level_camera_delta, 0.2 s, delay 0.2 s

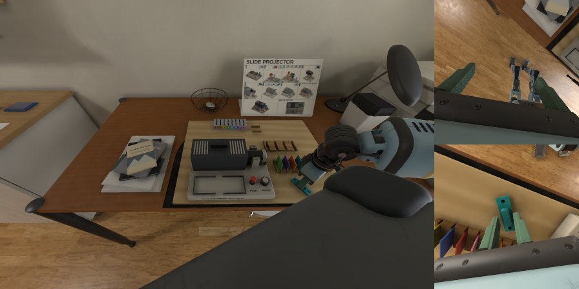R 312 473 252, 1 100 0, -83 1 -56, 26. L -396 119 60, 0 100 0, 91 0 41, 110. Base. Head -24 47. Camera 520, 0 73 68, 100 0 0

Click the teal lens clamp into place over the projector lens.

R500508500500500500500 L500500500 B500500500
